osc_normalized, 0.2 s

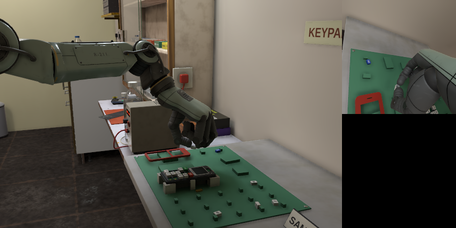R 513 187 41, 3 -1 -100, 91 -42 3, 0, tips 22 41 129, 25 68 131, 8 54 78, -13 51 69. Base. Camera 397 -592 342, 7 96 -26, 100 -8 -1

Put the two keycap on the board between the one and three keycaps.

[-0.014, -0.047, 0.001, 0.009, -0.001, 0.232, 1.00, 0.000, 0.000, 0.000, 0.000, 0.000, 0.000, 0.000, 0.000, 0.000, 0.000, 0.000, 0.000, 0.000, 0.000, 0.000]
